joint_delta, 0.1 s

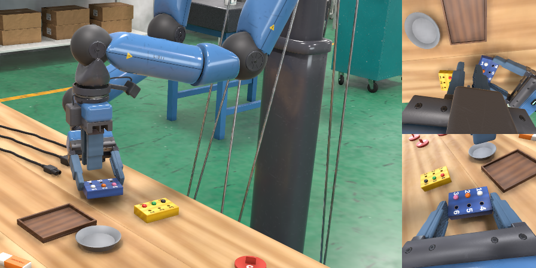R joints -14 6 67 65 -58 88, 485 58 36, 21 84 -50, 97 -25 0, 74. L joints -12 19 84 0 -103 2, 539 122 112, 0 0 -100, -17 -98 0, 19. Torso joints 770. Camera 1088 1144 579, -59 -74 -33, -79 61 5

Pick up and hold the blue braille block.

R513532496484459514488 L479512478500510521500
